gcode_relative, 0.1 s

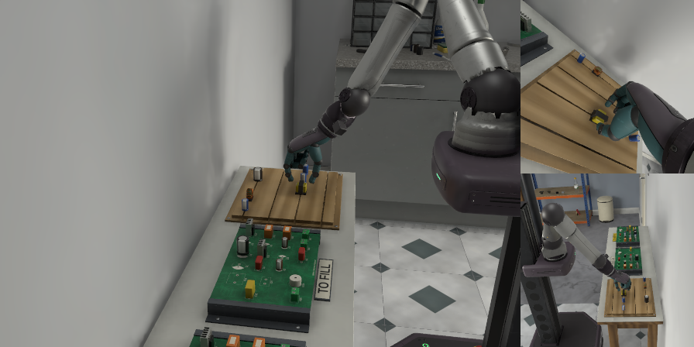R 453 -130 42, 3 0 -100, 100 0 3, 23, tips 15 20 124, 15 73 126, 7 43 74, -10 41 66, -22 39 59. Base. Camera 347 1111 586, 15 -91 -39, -99 -17 -1

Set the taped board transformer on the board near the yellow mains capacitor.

G91 G1 X-0.2 Y-0.1 Z-4.3 A0.0 B0.0 C0.0 S21.0
M100 (thumb) 0.1 1.7 -0.2
M100 (index) 0.0 -3.0 0.0
